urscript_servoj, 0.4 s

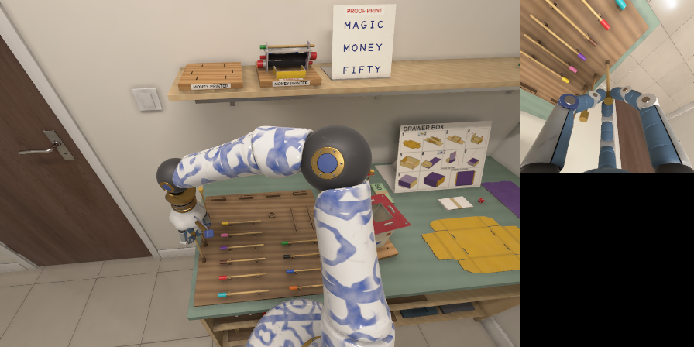R joints -2 34 59 103 -36 58 -31, 387 333 986, 7 6 -100, -27 96 4, 9, tips 0 -10 146, 12 7 146, -12 6 146. Torso joints 533. Base. Head -2 43. Camera 23 149 1563, 73 -2 -68, -3 -100 0
servoj([-0.0309, 0.5944, 1.0315, 1.8037, -0.6309, 1.0053, -0.5395])
rq_move(239)
set_thumb([0.000, -0.010, 0.146])
set_index([0.012, 0.007, 0.146])
set_middle([-0.012, 0.006, 0.146])
set_torso([0.533])
set_base([0.000, 0.000, 0.0000])
set_head([-0.0286, 0.7535])

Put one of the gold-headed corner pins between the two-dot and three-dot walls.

servoj([0.0367, 0.5535, 1.1124, 1.7608, -0.5862, 1.0939, -0.5832])
rq_move(255)
set_thumb([0.000, 0.000, 0.141])
set_index([-0.002, -0.001, 0.138])
set_middle([0.002, -0.001, 0.138])
set_head([-0.0299, 0.7531])
